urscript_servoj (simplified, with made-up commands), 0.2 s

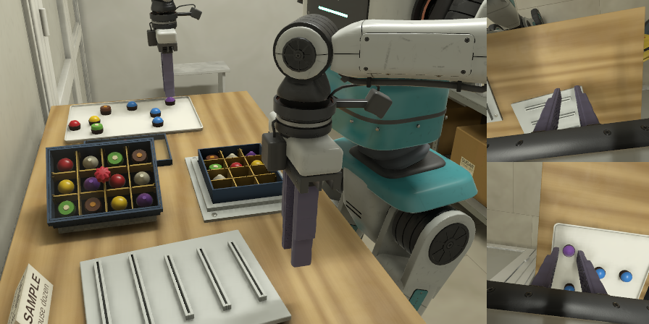R joints 110 92 -114 111 88 -87 27, 347 -474 45, 0 0 -100, 15 99 0, 37. L joints 113 72 -113 118 -85 86 -145, 385 339 87, 0 0 -100, 16 99 0, 28. Torso joints 364. Base. Camera 647 807 475, -33 -83 -45, -93 37 0
right: servoj([1.9168, 1.6137, -1.9885, 1.9356, 1.5327, -1.5105, 0.4788])
right: rq_move(181)
left: servoj([1.9744, 1.2650, -1.9769, 2.0580, -1.4783, 1.4985, -2.5322])
left: rq_move(199)
set_torso([0.364])
set_base([0.000, 0.000, 0.0000])

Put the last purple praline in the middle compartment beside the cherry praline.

right: servoj([1.9126, 1.6122, -1.9910, 1.9378, 1.5292, -1.5037, 0.4833])
set_base([0.000, 0.000, -0.0002])
